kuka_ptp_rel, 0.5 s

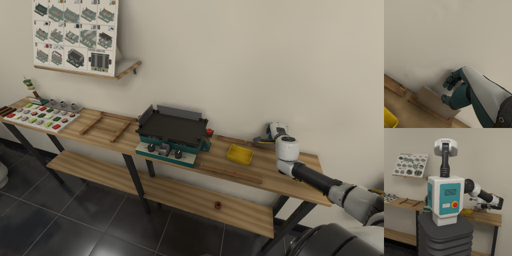R joints -20 63 83 -20 -34 99, 427 -663 95, 37 -35 -86, 64 -58 51, 16, tips 15 31 124, 24 62 125, 7 62 125, -10 40 66, -21 39 59. Torso joints 391. Base. Head -28 40. Camera 72 -47 662, 67 -36 -65, -47 -88 0

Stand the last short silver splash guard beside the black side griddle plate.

PTP_REL {A1 1.43, A2 -1.75, A3 -2.56, A4 -2.00, A5 1.16, A6 0.46}
GRIP(16.5)
